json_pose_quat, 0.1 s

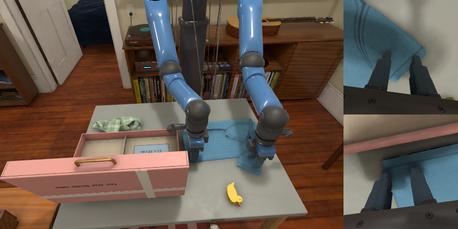R 624 -91 26, -1 0 -100, -100 1 1, 32. L 680 129 31, 0 0 -100, 100 -1 0, 32. Base. Camera 1083 -191 662, -74 3 -68, 6 100 -2
{"right": {"position": [0.624, -0.091, 0.026], "rotation": [0.003, 0.705, -0.709, -0.001], "gripper": 0.032}, "left": {"position": [0.680, 0.129, 0.031], "rotation": [0.002, -0.709, -0.705, 0.001], "gripper": 0.032}, "base": [0.000, 0.000, 0.000]}

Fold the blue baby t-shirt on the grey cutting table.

{"right": {"position": [0.626, -0.090, 0.023], "rotation": [0.002, 0.705, -0.709, 0.003]}, "left": {"position": [0.691, 0.130, 0.024], "rotation": [0.001, -0.709, -0.705, -0.001]}}
